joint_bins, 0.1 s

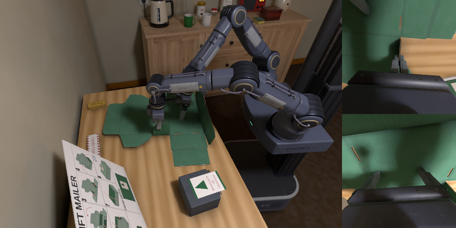R joints -25 50 -5 90 -31 41 45, 536 -34 16, 21 0 -98, 2 100 0, 110. L joints -11 62 -1 46 -19 76 16, 649 122 70, 1 0 -100, 0 100 0, 3. Torso joints 402. Base. Camera 628 786 758, -4 -73 -68, -100 6 -1

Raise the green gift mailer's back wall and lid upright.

128 128 128 128 128 128 128 255 127 122 128 137 128 125 130 12 128 128 128 128
